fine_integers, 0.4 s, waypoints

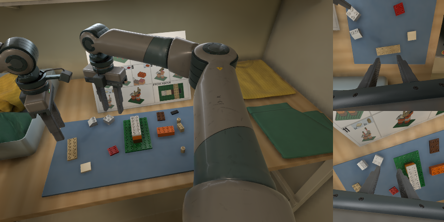R 668 -37 98, -1 0 -100, -36 -93 0, 48. L 561 121 110, 0 0 -100, -97 -24 0, 48. Camera 94 -183 585, 74 -7 -67, -10 -100 -1
66787,-3726,9821,30886,-5684,-177,4786,56146,12075,10971,-24724,19347,7,4755

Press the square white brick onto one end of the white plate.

69391,-249,5936,29767,-9988,-9,4787,56131,12062,10967,-24718,19351,3,4755
